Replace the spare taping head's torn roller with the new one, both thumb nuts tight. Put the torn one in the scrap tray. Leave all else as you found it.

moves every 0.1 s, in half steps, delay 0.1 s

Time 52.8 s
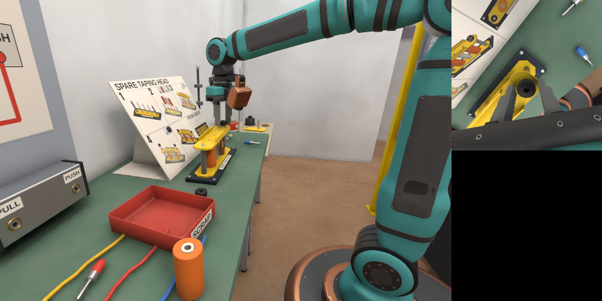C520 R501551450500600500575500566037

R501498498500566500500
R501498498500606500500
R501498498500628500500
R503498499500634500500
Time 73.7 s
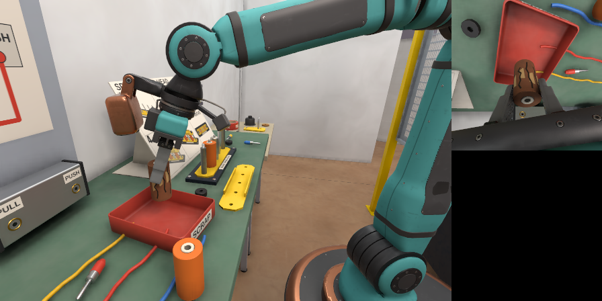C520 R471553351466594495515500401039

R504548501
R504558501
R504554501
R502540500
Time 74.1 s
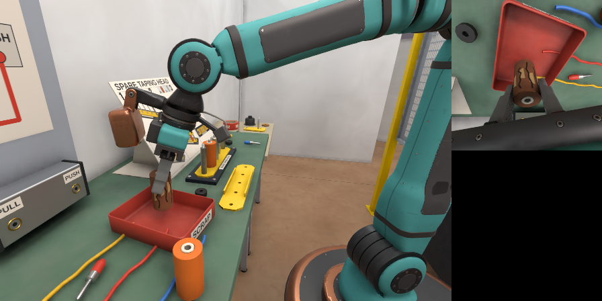C520 R472561351466594495515500401039

R502524500
hold
hold
hold
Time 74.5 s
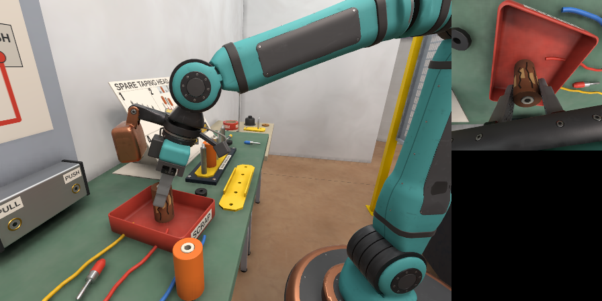C520 R472566351466594495515500401039

R502498500500500500525
hold
hold
hold
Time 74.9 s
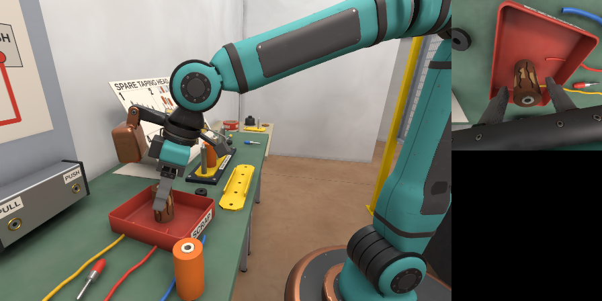C520 R472566351466594495515500401064

R502494500
R502476500
R502454498
R505432495500498502500
R510422485500496502500
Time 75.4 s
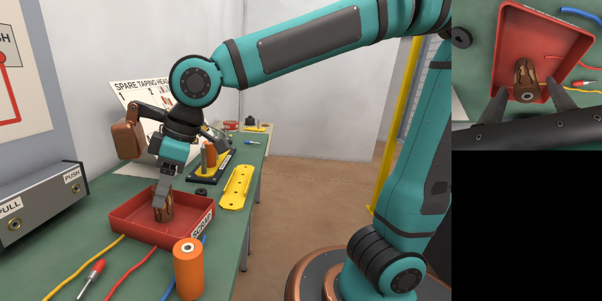C520 R472562351466594495515500401064

R524432459500490500500
R537448433500484500500
R550472407500478500500
R556490395500474500500
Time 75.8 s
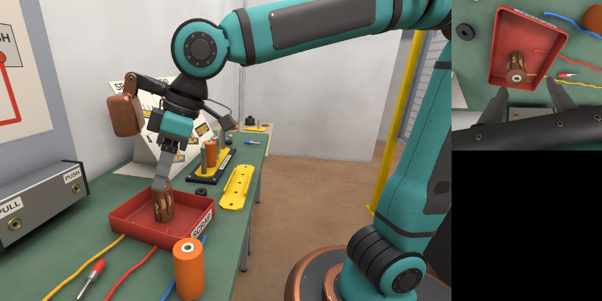C520 R476551344466594493521500402064

R559506389500472500500
R560514390498470499500
R559520395498474499500
R553520402498478499500
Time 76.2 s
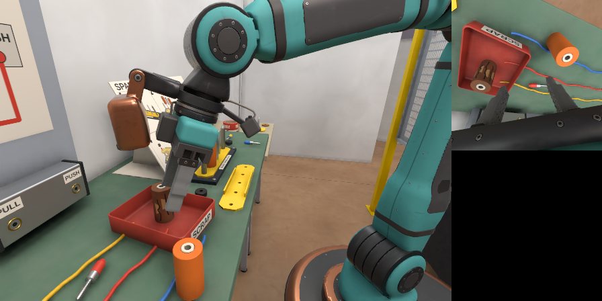C520 R486552325467594488537501407064

R543518423498484499500
R532514444498488499500
R519508469
hold
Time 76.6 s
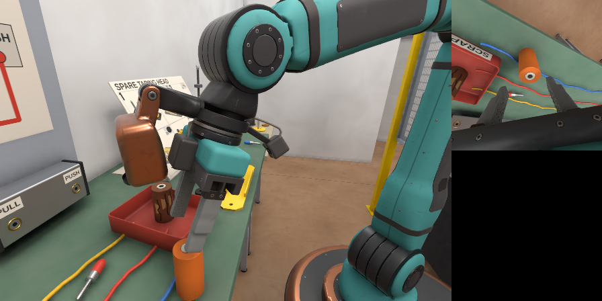C520 R492555313469594485545500411064

hold
hold
R496512503
R491526504500502500500
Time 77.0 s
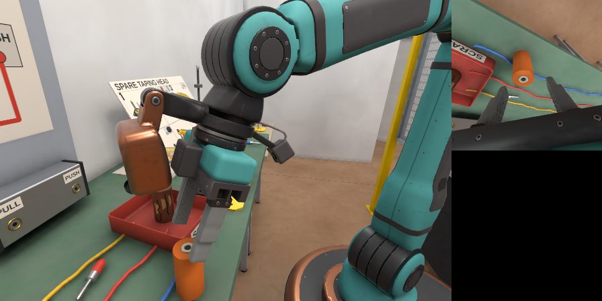C520 R493556311469594484546500411064

R491546504
R496554503
R502550501
R502536501
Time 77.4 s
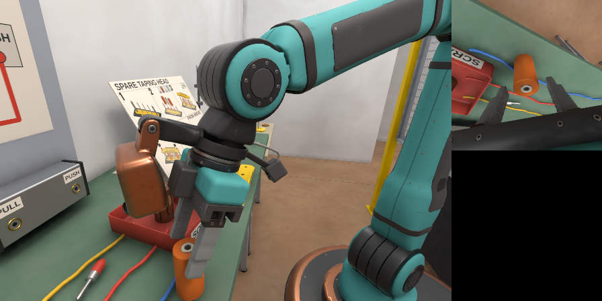C520 R491563311469594484545500411064

R502520501
hold
hold
hold
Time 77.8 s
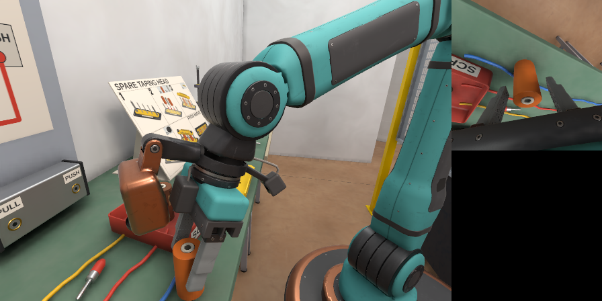C520 R491567311469594484545500411064

R502498501499500502460
R502498501499500502460
R502498501500500500460
R502498501500500500461
R502494501
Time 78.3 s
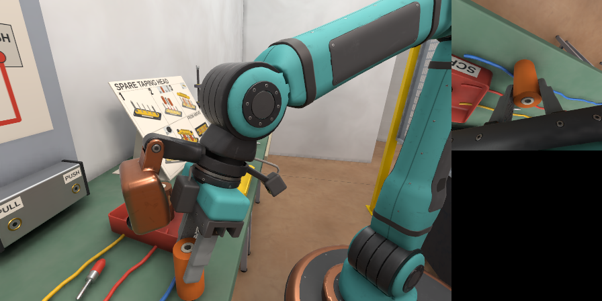C520 R491567311469594484545500411038

R503474504500502500500
R502452510500504500500
R503430538500512500500
R504422569500518500500
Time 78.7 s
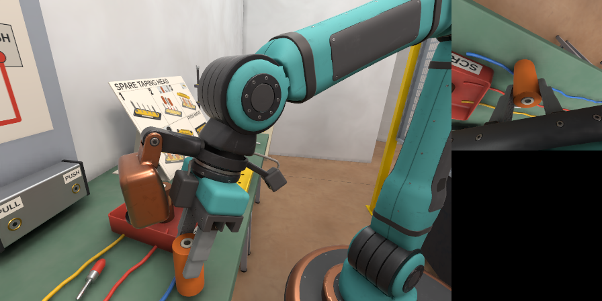C520 R491563312469594484544500410038

R505424600500526500500
R505434618500532500500
R508446628502536501500
R506454633502540501500
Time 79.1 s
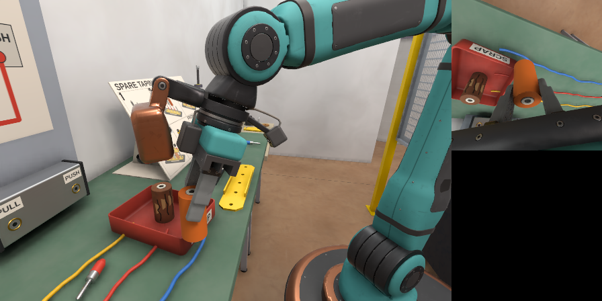C520 R492551329467594488530499405038

R508458635502542501500
R507462637502546500500
R508466637502546500500
R506468639502548500500
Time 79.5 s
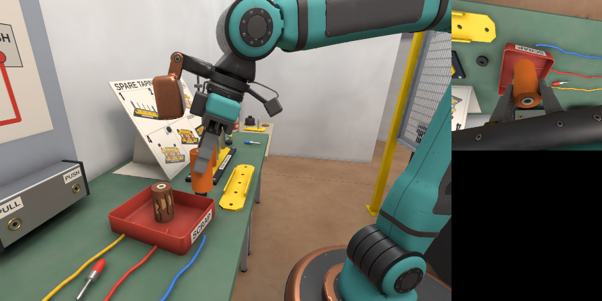C520 R493544352465594497505499400038

R506472640504550500500
R508474640504550500500
R510476640504550499500
R509478641502550500500
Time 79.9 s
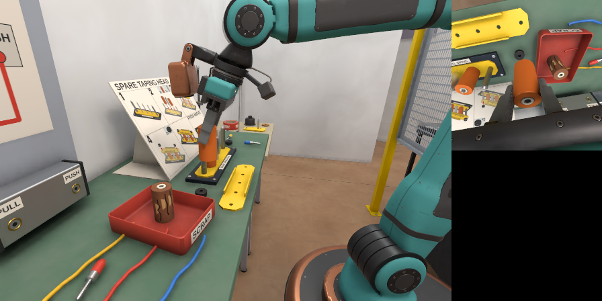C520 R494540373466594506480499402038

R509480641502548499500
R509484640502548499500
R510486638503546501500
R509488640503544501500
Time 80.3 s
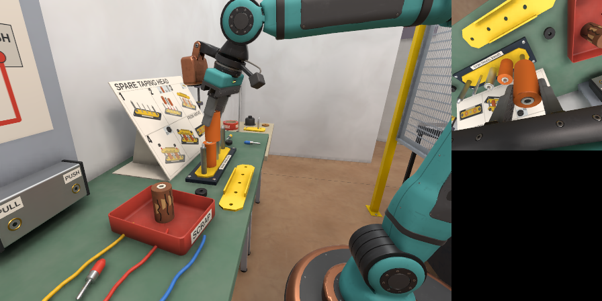C520 R495536400470594516450499414038

R510492640503540501500
R509498639502536499500
R510506632502532499500
R508514619503526500500
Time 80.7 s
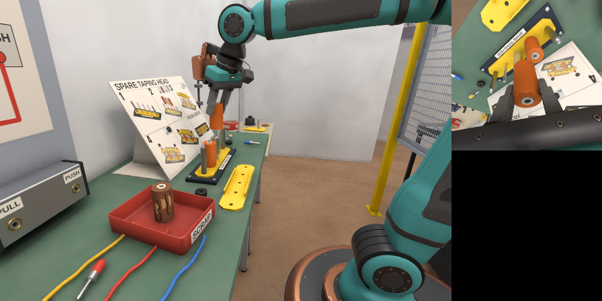C520 R496535423474594523431499428038

R506526588503518500500
R503530552503512500500
R501524523
hold
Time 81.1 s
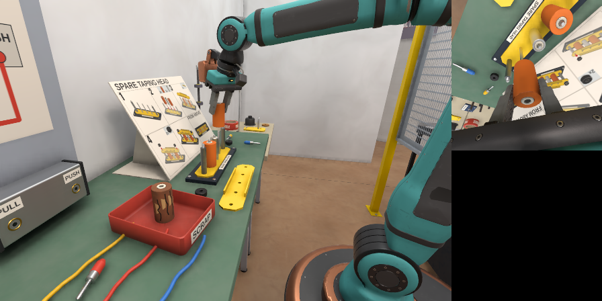C520 R497539437477594526424499435038

hold
R503498500
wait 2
R501498498
R501500498
R501508498
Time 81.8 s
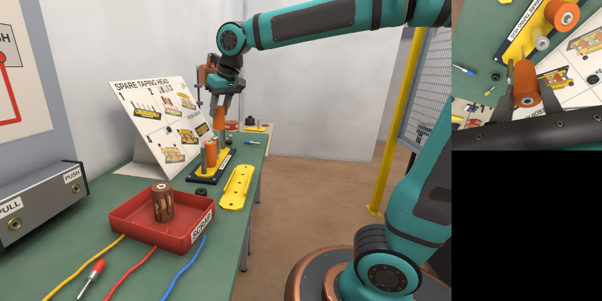C520 R497541438477594527423500436038

R501516498
R501530498
R503544500
R503560500
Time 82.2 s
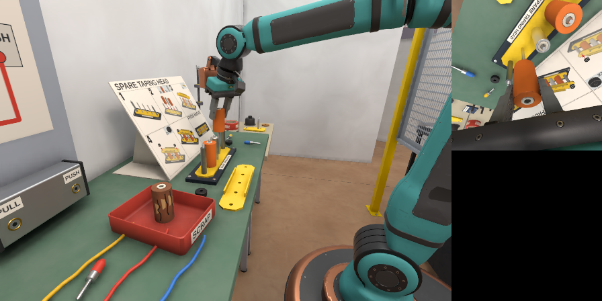C520 R497544438477594527423500436038

R503568500
R501572498
R503568500
R503554500
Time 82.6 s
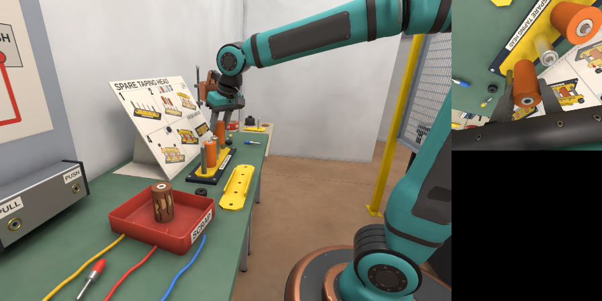C520 R497556438477594527423499436038

R503538500
R503518500
hold
hold
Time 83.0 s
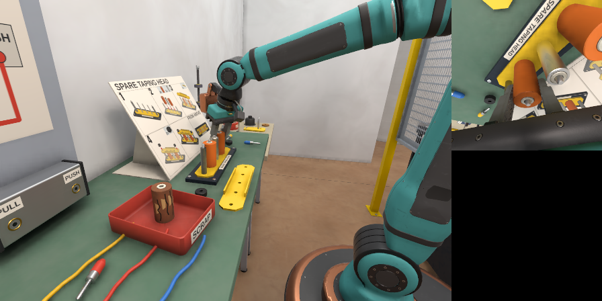C520 R497563438477594527423500436038

R503500500500500500533
hold
hold
R501498498
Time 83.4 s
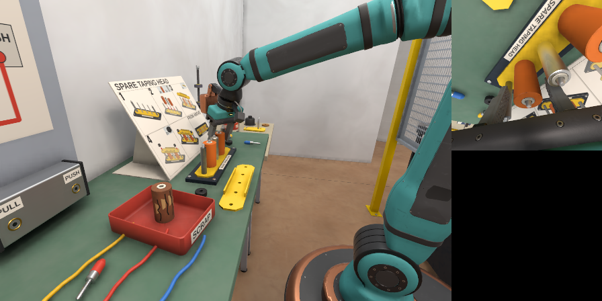C520 R497563438477594527423500436071

R501494498
R501474498
R501450498
R504428495500502500500
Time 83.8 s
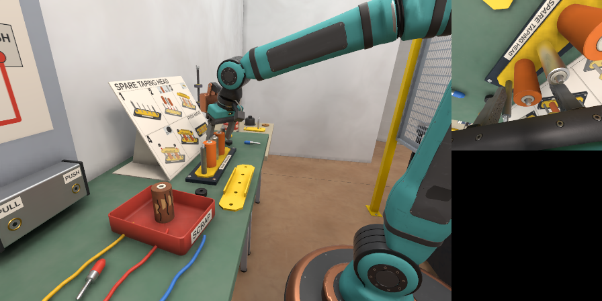C520 R497560438477594527423500436071

R506420487498506499500
R518432460494518495500
R527450429491530492500
R538478398485546491500
